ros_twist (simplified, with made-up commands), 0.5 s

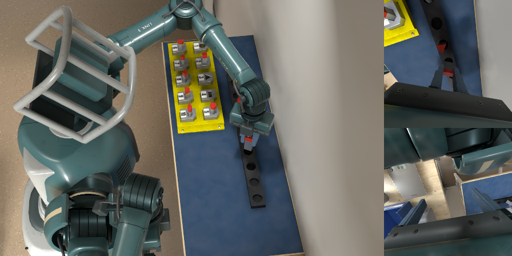R 180 -281 304, 0 0 -100, 0 100 0, 110. L 470 119 55, 0 0 -100, 87 -49 0, 22. Base. Camera 218 -812 1429, 6 58 -81, 99 -11 -1

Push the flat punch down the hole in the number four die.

right_twist: {linear: {x: 0.000, y: 0.000, z: 0.000}, angular: {x: 0.00, y: 0.00, z: 0.00}}
right_gripper: {position: 0.110}
left_twist: {linear: {x: -0.111, y: 0.104, z: 0.103}, angular: {x: 0.00, y: 0.01, z: -0.63}}
left_gripper: {position: 0.013}
cmd_vel: {linear: {x: 0.000, y: 0.000}, angular: {z: 0.000}}
